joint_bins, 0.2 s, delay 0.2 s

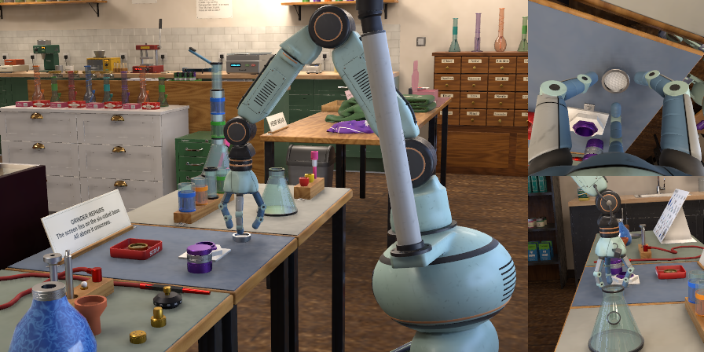R joints -15 15 118 -5 37 -159, 384 106 42, 0 0 -100, -100 5 0, 60, tips 0 -38 147, 33 19 147, -33 19 146. Torso joints 144. Base. Camera -682 1743 539, 51 -84 -18, -86 -52 -1

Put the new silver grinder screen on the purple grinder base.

128 131 128 128 125 128 78 128 130 128 124 126 128 132 126 128 128 128 128 128
